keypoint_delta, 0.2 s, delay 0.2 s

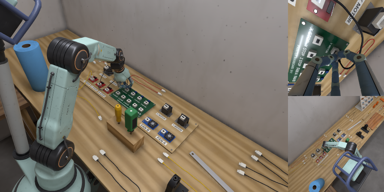R -76 762 890, 21 96 21, 65 -29 70, 7, tips 0 -4 144, 15 5 145, -13 5 146. Base. Camera 1679, 3 69 73, 100 -4 0

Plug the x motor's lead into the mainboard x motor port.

R500504500504499503495503494t500512492i480492489m521491488 B500500500
